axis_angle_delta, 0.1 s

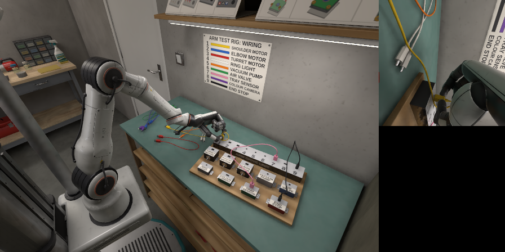R 671 28 72, 37 -77 -52, 92 40 6, 0, tips 23 53 154, 26 80 157, 9 64 89, -15 62 79, -32 59 72. Base. Camera 157 -546 731, 38 70 -60, 85 -52 -7

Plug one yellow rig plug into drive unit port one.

position: -0.3 -0.2 -0.8; rotation: -0.70 0.70 0.15 0.7; thumb: 0.4 2.0 -1.0; index: 0.3 -2.0 -1.2; middle: 0.0 0.0 0.0; ring: 0.0 0.1 0.0; little: 0.0 0.0 0.0
